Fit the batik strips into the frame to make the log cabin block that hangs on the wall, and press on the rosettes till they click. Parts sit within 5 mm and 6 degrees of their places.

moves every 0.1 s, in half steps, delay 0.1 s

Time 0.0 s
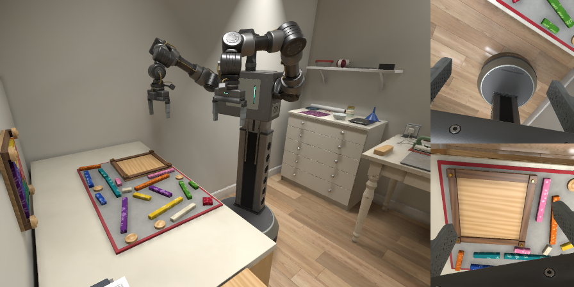C520 R429570541500600500583500444110e421488601 L514557467500600500417500556110e571479493

hold
R500496500 L500496500
R500486500e500486500 L500484500e500486500
R500470500e500470500 L500470500e500470500
R500454502e500456500 L500456502e500456500
R502444502e502450502 L502446502e500450504
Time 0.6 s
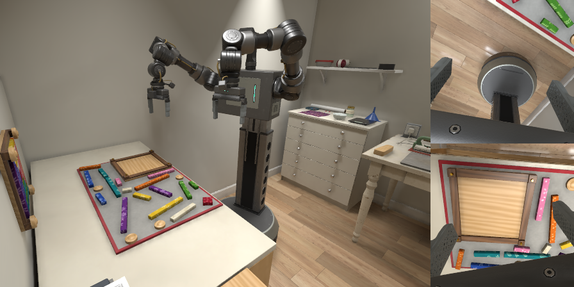C520 R429567540500600500583500444110e421485601 L514554467500600500417500556110e571476494

R502444500e502450502 L502444500e500450504
R500452500e502454500 L500450500e500454502
R500456500e500456500 L500456500e500456500
R500458500e500456500 L500458500e500456500
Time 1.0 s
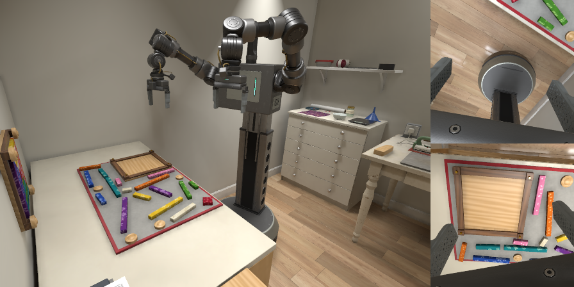C520 R429557541500600500583500444110e421475601 L514544467500600500417500556110e571466494

R500456500e500456500 L500458500e500456498
R500454500e500456500 L500456500e500456498
R500454500e500456500 L500454500e500456500
R500458500e500458500 L500456500e500456500
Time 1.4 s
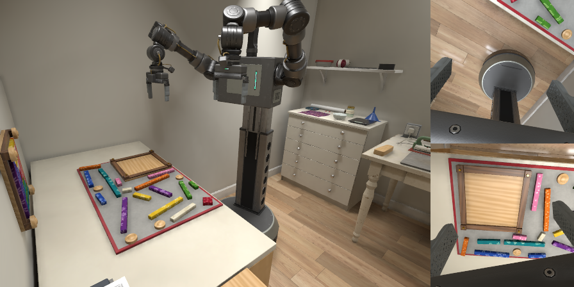C520 R429547541500600500583500444110e421466601 L514535467500600500417500556110e571457494

R500458500e500456500 L500456500e500456500
R500462500e498458498 L500462500e502458496
R500472500e496466498 L500472500e502466494
R500486500
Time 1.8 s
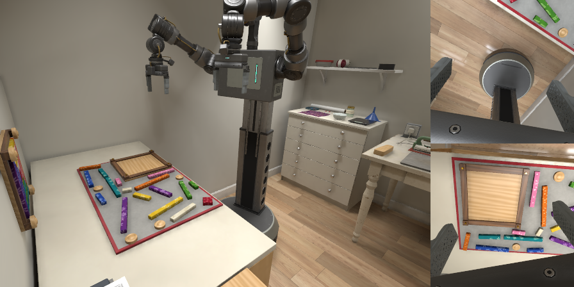C520 R429539541500600500583500444110e421458601 L514526467500600500417500556110e571449494

hold
hold
R500498500
hold
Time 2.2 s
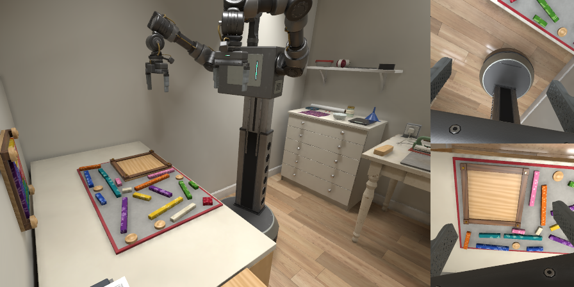C520 R429537541500600500583500444110e421456601 L514525467500600500417500556110e571447493

hold
B502500503
B506500511
B513500523
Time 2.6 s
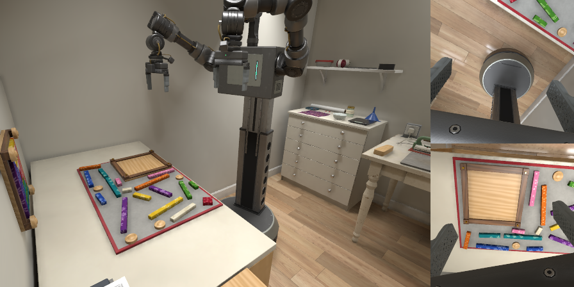C520 R429537540500600500583500444110e421455600 L514524467500600500417500556110e571447493

L502502494 B521501536
R502502490 B528501548
L504504490 B534502558
B538502565
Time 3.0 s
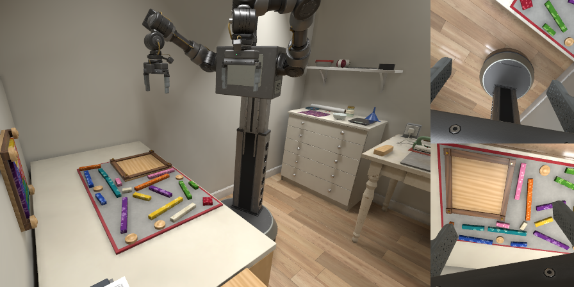C520 R432537522500600500588500452110e419455580 L524524457500600500412500548110e579446488

R504500496 L504500498 B542503572
B544503576
R504498500 B546503578
L504500500 B546503578
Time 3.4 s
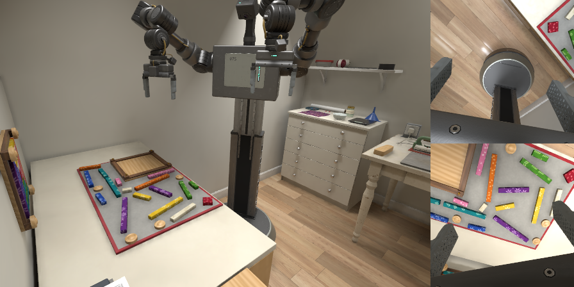C520 R447538482500600500596500472110e421456536 L550524438500600500404500528110e597446480

B545503577
B543503574
L502498504 B540503568
B535502560
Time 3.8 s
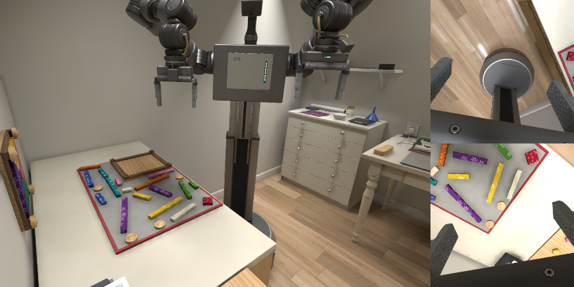C520 R471538442500600500600500494110e433455490 L581524423500600500400500506110e618446475

B530502550
B523502540
R494498504 L494496504 B516501528
R494498506 B509501515
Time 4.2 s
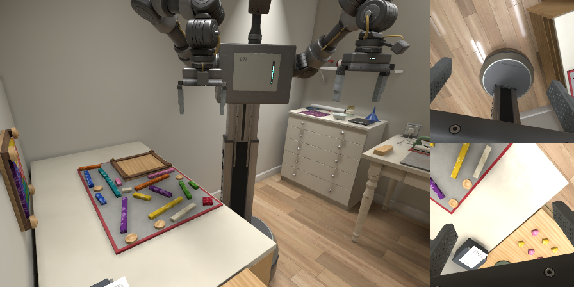C520 R493538419500600500600500510110e448455461 L605525417500600500400500490110e632446475

R492496508 L492496504
hold
R496498504
hold
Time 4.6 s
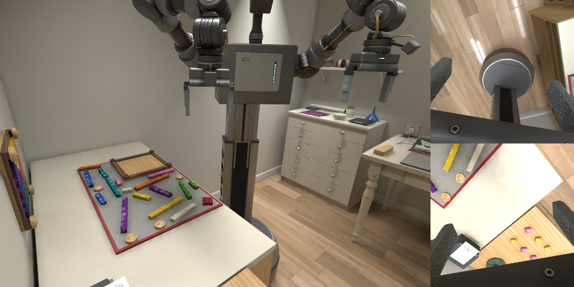C520 R495537417500600500599500512110e450455457 L608524417500600500401500488110e634447475

hold
hold
hold
hold
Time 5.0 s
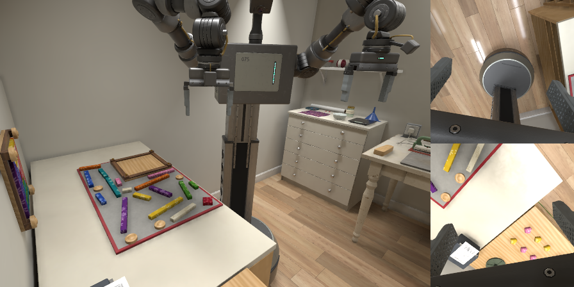C520 R496537416500600500599500512110e450456457 L608524417500600500401500488110e634447475

hold
hold
hold
R484526501500498500460 B500500500
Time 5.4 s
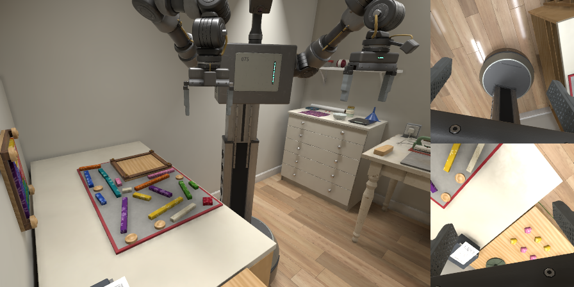C520 R495537417500600500599500512110e450456456 L608524417500600500401500488110e634447475

R464554504500496500460
R442580507500494500460
R434590507500494500460
R430594509500496500460e448552502
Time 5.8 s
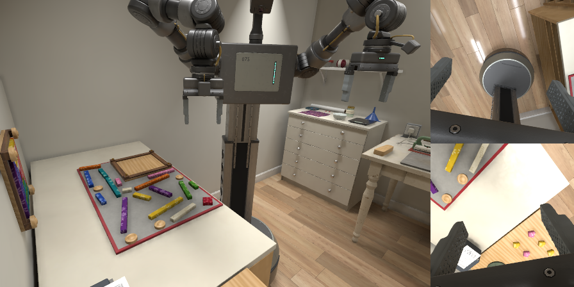C520 R490546417500600500599500515077e444461456 L608524417500600500401500488110e634447475

R434592507500496500460
R434590509500494500500
R436588509500494500500
R434588509500494500500e449570512
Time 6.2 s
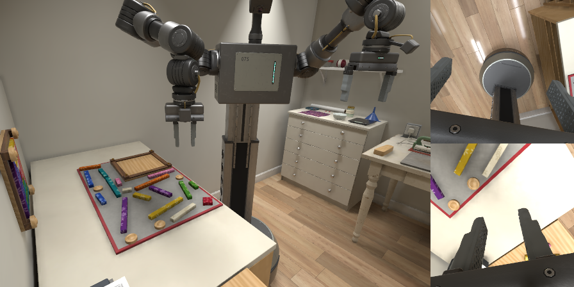C520 R476565418500600501598500518030e434472456 L608524417500600500401500488110e634446475

R432586507
R432584507498496500500e453570518
R432580507498494500500e457568520
R434580509500494500500e463562520
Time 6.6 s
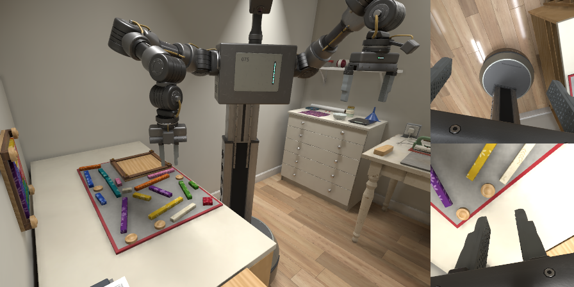C520 R463582420500600500598500521030e425486459 L608524417500600500401500488110e634447475

R434578509500494500500
R434574509e469552523
R432572509498496500500e471552525
R434570507500496500500
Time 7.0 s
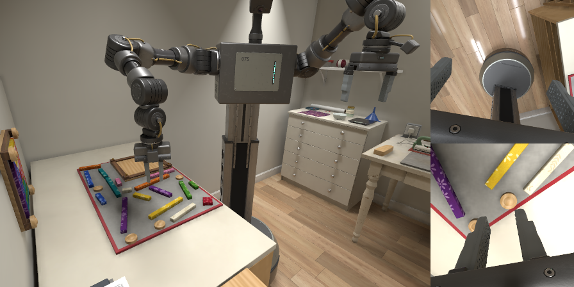C520 R450598421500600501597500525030e418497463 L608524417500600500401500488110e634446475

R434566507500494500500
R434564507500494500500
R434560509498494500500e483542519
R434554509498494502500e485542519
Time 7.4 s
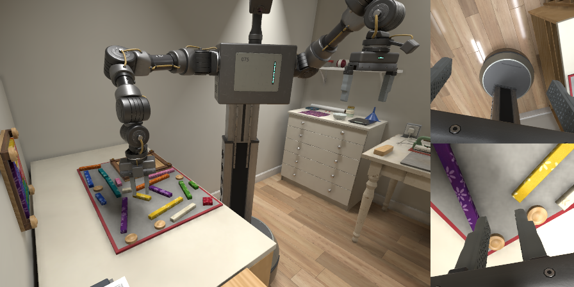C520 R438610422500600501596499528030e414506466 L608524417500600500401500488110e634447475

R434548509e489534515
R442538507500496500500e494522508
R454526504500496500500
R472512503498496500500
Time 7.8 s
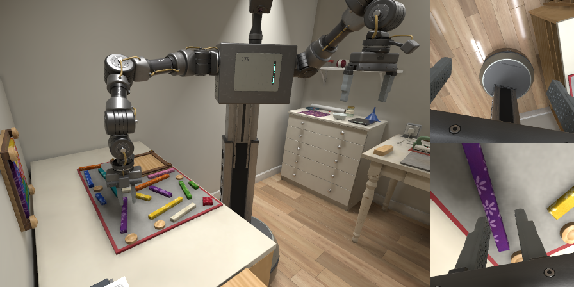C520 R424622424500600501595500532030e412512469 L608524417500600500401500488110e634447475

hold
hold
hold
hold
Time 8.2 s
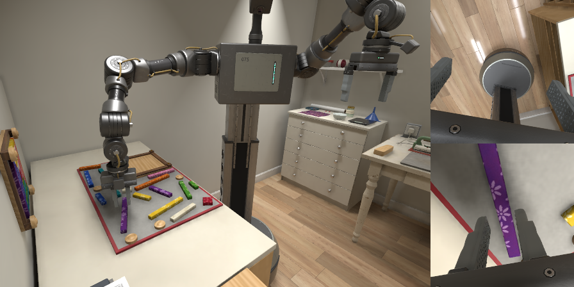C520 R420623424500600500594500533030e411513470 L608524417500600500401500488110e634447475

hold
hold
R502500500
hold
R502500500
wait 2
R496526506
R495552512
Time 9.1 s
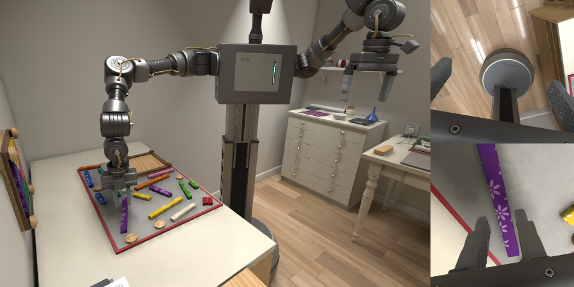C520 R420623424500600500594500533030e411513470 L608524417500600500401500488110e634447475

R497554512
R498536504
R500518500
hold
